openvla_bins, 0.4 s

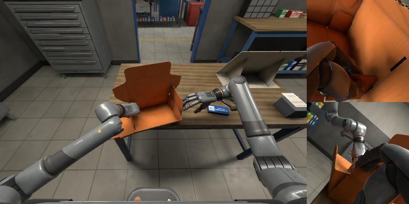R 200 39 625, -58 58 57, -80 -28 -53, 85, tips 17 -4 123, 28 97 125, 6 98 124, -17 98 121. L -121 71 677, -18 24 95, -91 33 -25, 0, tips 14 -41 123, 24 -53 125, 6 -54 123, -14 -42 56. Base. Head 0 49. Camera 1391, 0 -66 -75

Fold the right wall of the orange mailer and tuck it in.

133 128 129 109 131 149 226 128 128 128 128 128 128 128 128 128 128 128 128 128 131 131 128 128 128 0 128 128 128 128 128 128 128 128 128 128 128 128 128 128 128 128 128
